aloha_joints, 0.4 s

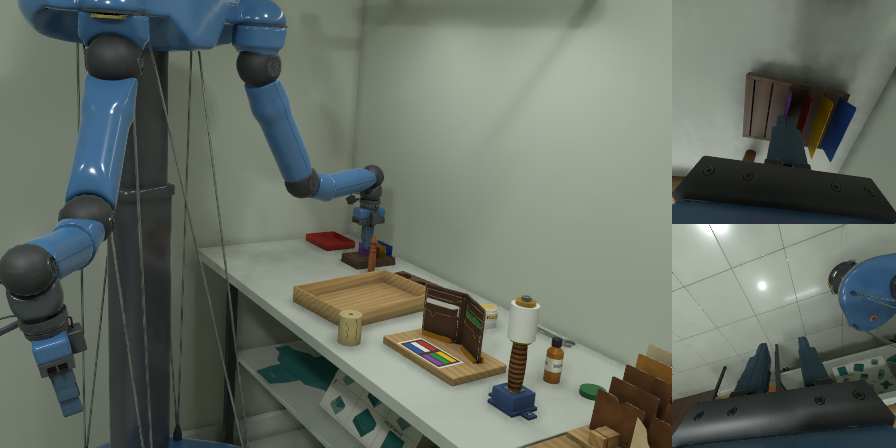R joints 48 33 65 13 -105 -108, 461 -574 907, 8 23 -97, -88 47 4, 38. L joints 86 24 70 0 -94 -107, 112 712 844, 0 0 -100, 35 94 -1, 0. Torso joints 737. Base. Camera 1382 -1146 1464, -58 78 -24, 79 61 6
[1.506, 0.414, 1.221, -0.001, -1.640, -1.869, 0.00, 0.846, 0.575, 1.133, 0.220, -1.828, -1.879, 0.41, 0.737, 0.000, 0.000, 0.000]

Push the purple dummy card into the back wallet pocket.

[1.486, 0.413, 1.402, -0.002, -1.818, -1.857, 0.00, 0.846, 0.576, 1.131, 0.220, -1.827, -1.879, 0.41, 0.737, 0.000, 0.000, 0.000]
